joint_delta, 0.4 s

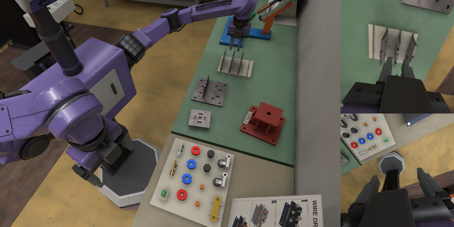R joints 170 33 43 104 6 -113 80, 389 -169 332, 0 0 -100, 0 -100 0, 94. L joints 146 97 53 84 -46 -137 -37, 387 632 127, 0 -1 -100, -97 -23 0, 26. Torso joints 702. Base. Camera 626 -225 767, -37 45 -81, 83 55 -7

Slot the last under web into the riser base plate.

R500499500500500500500500 L499509485504472532472500
